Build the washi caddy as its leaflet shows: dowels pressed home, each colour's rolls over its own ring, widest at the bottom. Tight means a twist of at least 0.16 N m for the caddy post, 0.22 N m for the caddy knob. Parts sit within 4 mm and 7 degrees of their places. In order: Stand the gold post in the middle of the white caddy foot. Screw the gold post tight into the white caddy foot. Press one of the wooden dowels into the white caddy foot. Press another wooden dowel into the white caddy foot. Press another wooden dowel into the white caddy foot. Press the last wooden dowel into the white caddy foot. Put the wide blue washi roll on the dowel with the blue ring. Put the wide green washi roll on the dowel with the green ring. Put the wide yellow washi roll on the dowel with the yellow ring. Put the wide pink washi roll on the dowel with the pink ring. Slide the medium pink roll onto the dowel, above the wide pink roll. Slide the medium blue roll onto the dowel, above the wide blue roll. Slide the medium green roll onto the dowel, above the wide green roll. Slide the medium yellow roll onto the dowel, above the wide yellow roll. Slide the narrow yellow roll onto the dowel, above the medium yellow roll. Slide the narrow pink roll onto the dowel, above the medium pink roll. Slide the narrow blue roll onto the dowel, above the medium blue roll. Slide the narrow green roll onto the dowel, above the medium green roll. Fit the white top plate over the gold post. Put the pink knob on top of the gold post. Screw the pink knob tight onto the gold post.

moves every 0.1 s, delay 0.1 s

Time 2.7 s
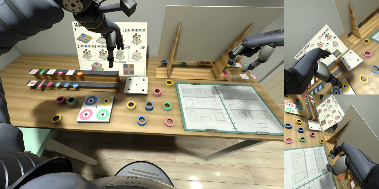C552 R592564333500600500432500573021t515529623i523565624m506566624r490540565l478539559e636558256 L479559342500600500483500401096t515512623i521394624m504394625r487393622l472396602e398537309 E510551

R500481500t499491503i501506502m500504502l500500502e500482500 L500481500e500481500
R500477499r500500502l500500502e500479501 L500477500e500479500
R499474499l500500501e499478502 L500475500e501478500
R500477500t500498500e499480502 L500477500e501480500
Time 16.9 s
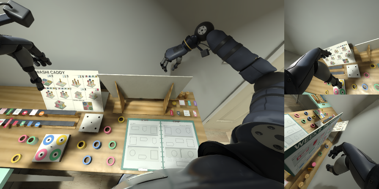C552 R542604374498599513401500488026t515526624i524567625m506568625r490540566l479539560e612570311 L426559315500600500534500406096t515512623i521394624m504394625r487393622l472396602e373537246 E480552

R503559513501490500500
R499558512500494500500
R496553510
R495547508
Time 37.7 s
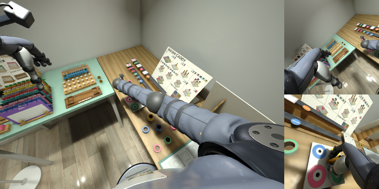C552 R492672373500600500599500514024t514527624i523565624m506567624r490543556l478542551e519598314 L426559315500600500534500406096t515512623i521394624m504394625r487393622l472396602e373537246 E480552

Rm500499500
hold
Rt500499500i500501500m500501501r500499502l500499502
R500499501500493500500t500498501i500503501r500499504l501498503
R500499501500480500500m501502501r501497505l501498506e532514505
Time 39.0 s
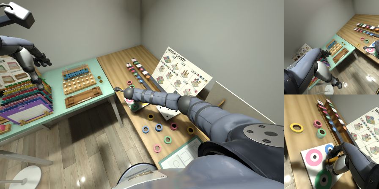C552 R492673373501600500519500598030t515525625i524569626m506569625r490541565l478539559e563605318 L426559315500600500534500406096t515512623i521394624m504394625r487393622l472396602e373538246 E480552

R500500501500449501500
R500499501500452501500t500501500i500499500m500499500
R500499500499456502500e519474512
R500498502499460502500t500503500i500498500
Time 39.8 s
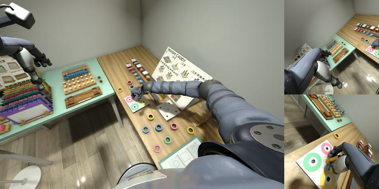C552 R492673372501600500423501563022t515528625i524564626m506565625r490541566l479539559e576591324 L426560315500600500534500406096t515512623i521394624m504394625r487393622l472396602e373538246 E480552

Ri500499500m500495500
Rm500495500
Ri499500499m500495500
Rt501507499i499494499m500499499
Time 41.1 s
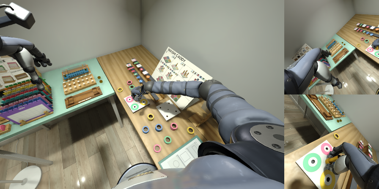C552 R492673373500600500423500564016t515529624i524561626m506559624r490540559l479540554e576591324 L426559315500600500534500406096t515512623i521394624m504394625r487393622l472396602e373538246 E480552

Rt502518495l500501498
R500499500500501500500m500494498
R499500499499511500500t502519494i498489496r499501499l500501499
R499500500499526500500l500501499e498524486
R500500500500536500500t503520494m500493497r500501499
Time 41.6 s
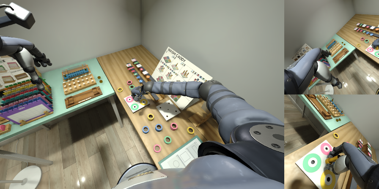C552 R492673373500600499427501569016t514529624i524560626m506559625r490541557l478541552e576592324 L426560315500600500534500406096t515512623i521394624m504394625r487393622l472396602e373538246 E480552

R500499500501543500500t505521493i498489496r500501499
R499500501501549499500
R499500501501551499500e462520492
R499499501501551499500
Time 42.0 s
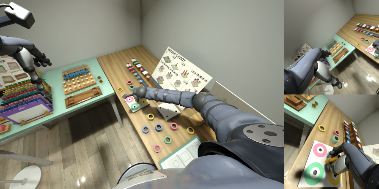C552 R492673373500600499491501600015t513529624i525559625m507559625r490542556l478542551e565606316 L426559315500600500534500406096t515512623i521394624m504394625r487393622l472396602e373538246 E480552

R499499501500552499500
R499500501500552500500e447502498
R499499501501551499500t507522494
R499499502501550499500
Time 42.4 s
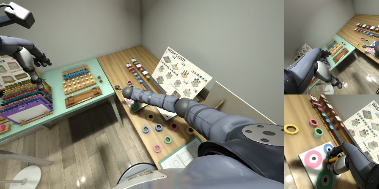C552 R493673373499600500563501578015t512528624i525559625m507559625r490542556l478542551e543609315 L426559316500600500534500406096t515512623i521394624m504394625r487393622l472396602e373538247 E480552

R499499502500543499500
R498499501500536500500t509522493e454477503
R498500501500532500500t508519494i498492497m499493497
R499500502500521500500t503507499i499496499m500497499e468475504
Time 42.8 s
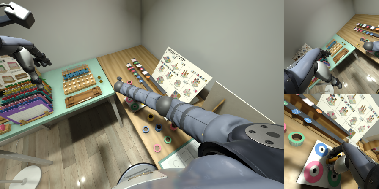C552 R493673373500600500596500527015t512529624i525559625m507560625r490542556l478542551e523600315 L426559316500600500534500406096t515512623i521394624m504394625r487393622l472396602e373538247 E480552

R499499502t500499500i500499500m500499500
Rt499497500i500501500m500501500
R499500502500500500500t500496500i500502500m500502500
Rt500496500i500503500m500504500
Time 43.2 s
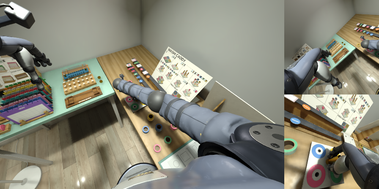C552 R493673373500600499599500515018t511527624i525561626m506561626r490542556l478542551e520597315 L426559315500600500534500406096t515512623i521394624m504394625r487393622l472396602e373538246 E480552

Rt502494500i500508500m500508500r500500503l501498502
Rt503498500i499507500m500508499r500499504l501498503
Rt503500500r500497504l500498505
Rt502502500m500501500r500499505
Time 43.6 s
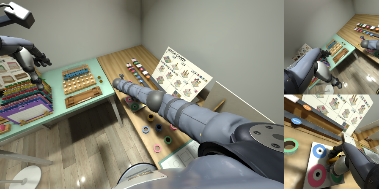C552 R492673373500600500599500515031t512522624i525567626m506568625r490542558l479540553e519597315 L426559315500600500534500406096t515512623i521394624m504394625r487393622l472396602e373538246 E480552

hold
Rt501501500r500500504l501500502
Rr500500502
R500499501501490500500r500500502l501500502e520505507
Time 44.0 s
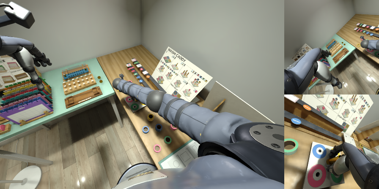C552 R492673373500600499599500515030t514524624i524569626m506569625r490541563l478539557e519597315 L426559315500600500534500406096t515512623i521394624m504394625r487393622l472396602e373538246 E480552

R500499501500477500500r500500502l500500502
R502501499499470500500
R502501499500465501500e546510509
R501501499500456500500
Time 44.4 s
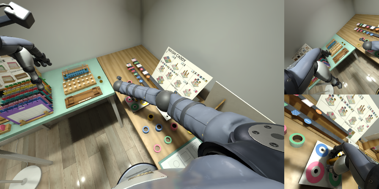C552 R492673373500600500591500542030t515524624i524569626m506569625r490540566l479539559e532601318 L426559315500600500534500406096t515512623i521394624m504394625r487393622l472396602e373538246 E480552

R500501499499450500500
R499500499499448501500
R500499500500447501500
R500499500500447501500
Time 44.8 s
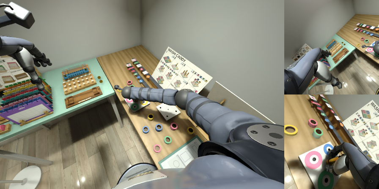C552 R492673373501600499541500591030t515524624i524569626m506569625r490540566l478539559e554601321 L426559315500600500534500406096t515512623i521394624m504394625r487393622l472396602e373538246 E480552

R500499501500447501500e541481506
R500499501500447501500
R500499501500452501500t500503500i500497500m500499500
R499499501500462501500t501507499i499495499m500497499r500500498l500500499e511477510
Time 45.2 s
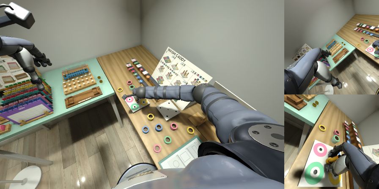C552 R492673372501600500462501592030t515524624i524569626m506569625r490540566l478539559e572594324 L426559315500600500534500406096t515512623i521394624m504394625r487393622l472396602e373538246 E480552

R499498502499470501500t500501500i500499500m500499500r500499500l500500501
R500498502499473501500r500499500
R500498503500480501500r500500501
Ri500501500
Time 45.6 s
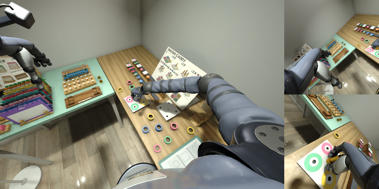C552 R492673372501600499421501562025t515527624i524567626m506568625r490540566l478539560e574584328 L426559315500600500534500406096t515512623i521394624m504394625r487393622l472396602e373538246 E480552

R499499502500498501500
R500499501t500501500i500498500m500499500
Rt500505500i500494500m500495500
hold
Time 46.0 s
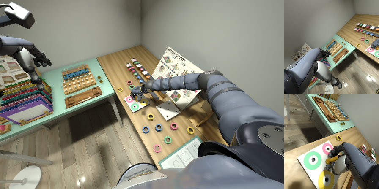C552 R492673373500600500417500555027t515526624i524567626m506568625r490540566l478539560e573582329 L426559315500600500534500406096t515512623i521394624m504394625r487393622l472396602e373538246 E480552

Rt500502500i500494500m500495500
Rt500499500i500494500m500495500
Ri500499500m500495500
Rm500495500
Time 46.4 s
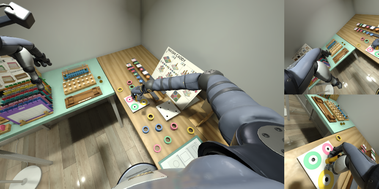C552 R492673373500600500417500555020t515527625i524562626m506562625r490540566l478539560e573582329 L426559315500600500534500406096t515512623i521394624m504394625r487393622l472396602e373538246 E480552

Rm500495500
Rt500507499i499494499m500498499l501500499
Rt501514497i499491498m500496498r500500497l501500497
Rt502520494i498489496m499493495
Rt501516496i498491497m499494497r500500497
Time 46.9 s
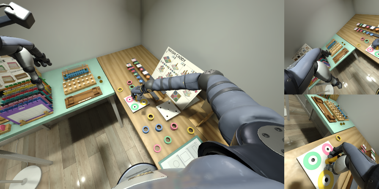C552 R492673373500600500417500555017t515527625i524560626m506559626r490540566l479539559e573582329 L426559315500600500534500406096t515512623i521394624m504394625r487393622l472396602e373538246 E480552

Rr500500497l501500497
Rr500500497
R500500500r500500497
R500500499500507500500i499490497r500500497l500500498
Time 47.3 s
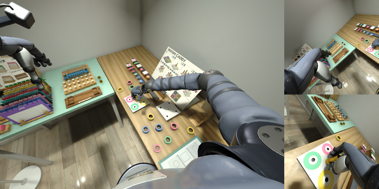C552 R492673373500600500417500555016t514529625i524561626m506558625r490540562l479539556e573582329 L426559315500600500534500406096t515512623i521394624m504394625r487393622l472396602e373538246 E480552

R500501499500519500500
R500501500500526500500t503515496r500501497l500500498
R500500500500529499500t504518494i498490496m500492496l500501498e499519491
R500501500500537499500t505520494i497489496
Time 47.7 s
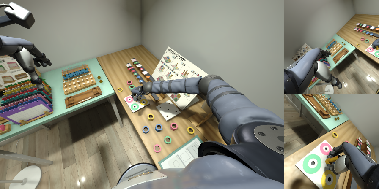C552 R492673373500600499432500573016t513529625i525560626m506559625r491540559l479540553e575588326 L426559315500600500534500406096t515512623i521394624m504394625r487393622l472396602e373538246 E480552

R499501500501546500500i497488496m500491496r499501499
R499500500501552500500t505521493r499501499l500501499e470522492
R499500501500553500500
R499500501500553499500
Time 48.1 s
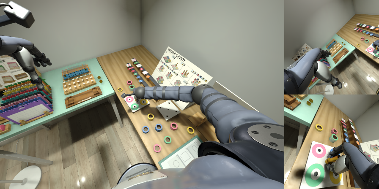C552 R492673373500600500490500600015t514528624i524559626m506558625r490541557l479541552e567597323 L426559316500600500534500406096t515512623i521394624m504394625r487393622l472396602e373538246 E480552

R499500501500554499500i498490496m500493497r500502499l500501499e448512494
R498500501500554499500
R498500501500552499500
R498500501500545499500
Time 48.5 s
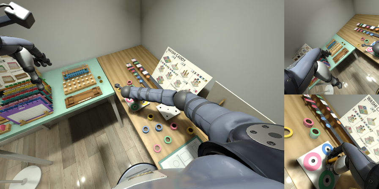C552 R493673373500600500565501576015t512527624i524558625m506558625r490543556l478542551e547603320 L426559316500600500534500406096t515512623i521394624m504394625r487393622l472396602e373538247 E480552

R498500501500537499500
R498500501500533500500t508522493e453480497
R498500502500525500500t505512497i499494498m500495498
R499500502500513500500t500501500i500499500m500499500
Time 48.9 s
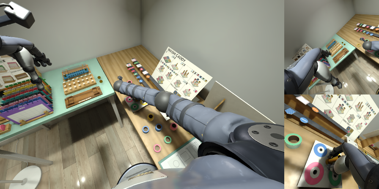C552 R493673373500600500598500521015t512529624i524559625m506559625r490543556l478542551e522597317 L426559316500600500534500406096t515512623i521394624m504394625r487393622l472396602e373538247 E480552

Rt500498500i500501500m500501500
Rt500497500i500502500m500502500
Rt501496500i500503500m500503500
Rt502494500i500509500m500509500r500499502l500499501
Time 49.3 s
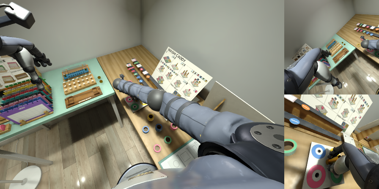C552 R493673373501600500599499514020t511526624i524560626m506561626r490543556l478542551e520596316 L426559315500600500534500406096t515512623i521394624m504394625r487393622l472396602e373538246 E480552

Rt503496500m500510499r500498504l500499503
Rt502500500m500507500r500499503l501498506
Rt502503500m500502500r500499506l501499504
Rr500499505
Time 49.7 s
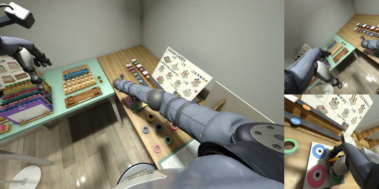C552 R493673373500600500599500514033t514521624i524569626m506570625r490541559l478541553e520596316 L426559315500600500534500406096t515512623i521394624m504394625r487393622l472396602e373538246 E480552

Rr500500504l500500502e501497503
Rr500500502
R500499501500494500500r500500502
R499499500500482500500l500500502
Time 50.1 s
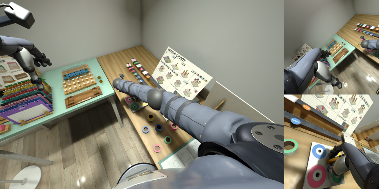C552 R493673373500600500599500514030t515524624i524569626m506570625r490541564l478540557e520595317 L426559315500600500534500406096t515512623i521394624m504394625r487393622l472396602e373538246 E480552

R501500500500472500500r500500502e541511510
R502500500500467500500r500500501
R501500499500460501500l501499501
R499500500499452501500
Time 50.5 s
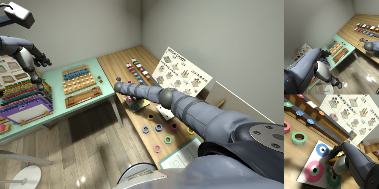C552 R492673373500600500583500556030t515524624i524569626m506570625r490541566l478540559e541599321 L426559315500600500534500406096t515512623i521394624m504394625r487393622l472396602e373538246 E480552

R499500500499448500500
R500500499500447500500
R500500499500447501500e548486507
R500500500500447501500
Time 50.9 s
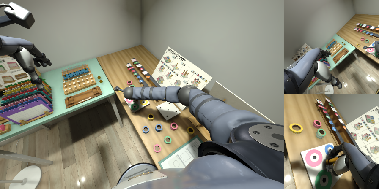C552 R493673373501600500519500598030t515524624i524569626m506570625r490541566l479539559e562596324 L426559315500600500534500406096t515512623i521394624m504394625r487393622l472396602e373538246 E480552

R499499501499447501500
R499499501499449501500i500499500e525476508
R499498501500459502500t501505499i500496499m500498499
R500499501500469502500t500502500i500499500m500498500
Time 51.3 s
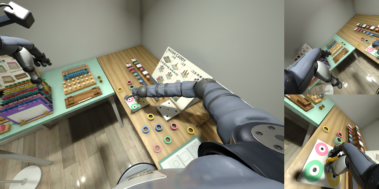C552 R492673372501600500445501584030t515524624i524569626m506570625r490541566l479539559e573587327 L426559315500600500534500406096t515512623i521394624m504394625r487393622l472396602e373537246 E480552

R499499501500473501500t501505499i500497499m500497499r500500499e496476511
R500498502500476501500t501509498i499495499m500495499r500500497l500500497
R500498503500485501500t500499500i500501500m500500501r500499500l500500501
Rt499497501m500501501r500500501l500500501
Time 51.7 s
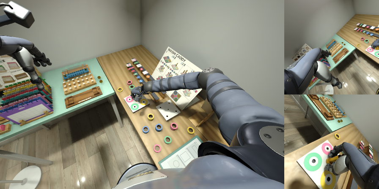C552 R492673372500600500419501559023t516528624i524565625m506566624r490541565l479539559e572579331 L426559315500600500534500406096t515512623i521394624m504394625r487393622l472396602e373537246 E480552

Rt498496501m500503501r500500502
Rt499498501i500497501m500496500
Ri500496500m500495500
Ri500495500m500495500
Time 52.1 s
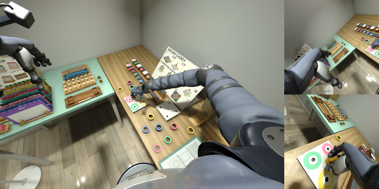C552 R492673373500600500417500555027t515525625i524567625m506567625r490540566l479539560e571577332 L426559315500600500534500406096t515512623i521394624m504394625r487393622l472396602e373537246 E480552

Ri500493500m500495500
Rm500495500
Ri500494500m500495500
Ri500499499m500494499
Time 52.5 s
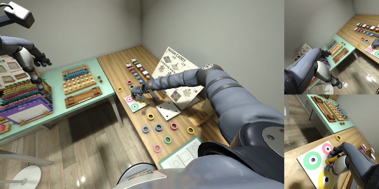C552 R492673373500600500417500556021t515525625i524561626m506560626r490540566l479539560e571577332 L426559315500600500534500406096t515512623i521394624m504394625r487393622l472396602e373537246 E480552

Rt501506499i499496499m500498499
Rt501514496i498493497m500496497r500500498l500500498
R501500499t502521494i498489496m499493495r500500497l501500497
Rt501515496i498491497m500493497
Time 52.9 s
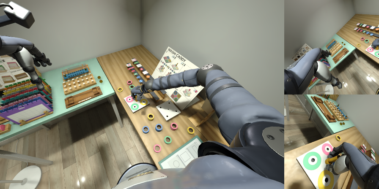C552 R492673373500600500417500556017t515527624i524560626m506558625r490540565l479539559e571577332 L426559315500600500534500406096t515512623i521394624m504394625r487393622l472396602e373537246 E480552

Ri499490497r500500497l501501497
Rt502513497r500500497
Rl500500498
Rt502515496r500500497l500500498
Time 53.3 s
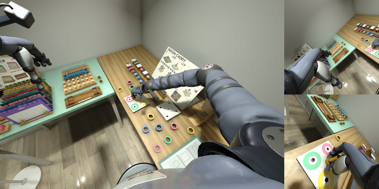C552 R492673373500600500417500556016t515528624i525559626m507558625r490540561l479540555e571577332 L426559315500600500534500406096t515512623i521394624m504394625r487393622l472396602e373537246 E480552

Rt502517495i497489496m499492496l500500498
Rt502519495i497488496m499491496r500501497l500501498
Rt502520494l500501498
Rr500501498l500501498
R500500499500501500500t503519494i497487495
R500500498500510499500r499501499l500501499
